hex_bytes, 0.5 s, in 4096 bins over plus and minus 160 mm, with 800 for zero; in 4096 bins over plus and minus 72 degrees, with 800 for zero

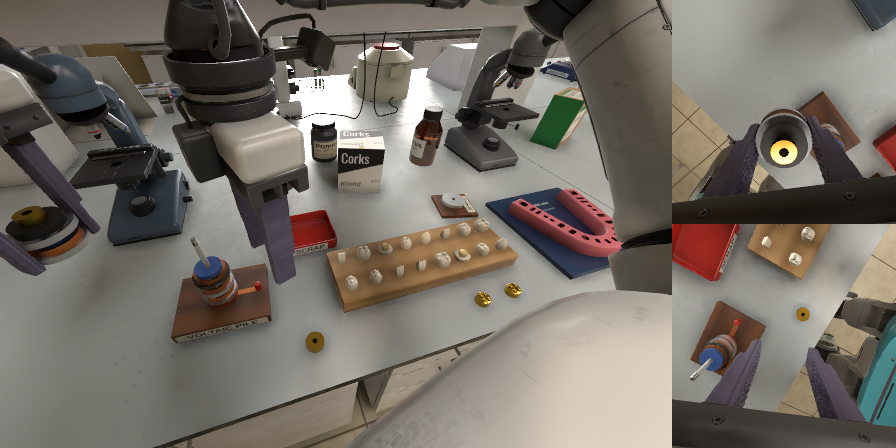R -77 235 203, 0 100 0, 59 0 -81, 56. L -326 223 209, 0 100 0, 27 0 96, 56. Base. Head -32 43. Camera 451, 0 68 73, 100 0 0

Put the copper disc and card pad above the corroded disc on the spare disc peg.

55835E74480080080090BC09489837800800800A4C800800800800800
